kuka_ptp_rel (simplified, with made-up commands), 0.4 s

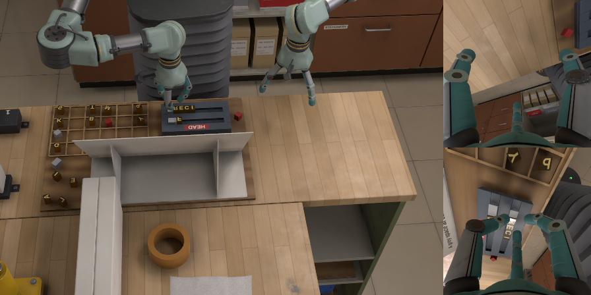R joints 86 26 -94 124 -130 105 84, 380 -70 922, 1 0 -100, -94 34 -1, 30, tips 0 -23 147, 20 11 147, -20 11 147. L joints 103 53 -103 115 -115 102 -60, 443 261 990, 0 0 -100, 0 -100 0, 142, tips 0 82 147, 71 -41 147, -71 -41 147. Torso joints 379. Base. Camera 1572 -190 2214, -60 14 -78, 19 98 2

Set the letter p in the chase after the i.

R: PTP_REL {A1 2.41, A2 11.79, A3 -5.64, A4 7.43, A5 0.78, A6 -5.28, A7 -22.35}
R: GRIP(29.5)
L: PTP_REL {A1 -0.04, A2 0.07, A3 -0.03, A4 -0.12, A5 0.02, A6 -0.06, A7 -0.17}
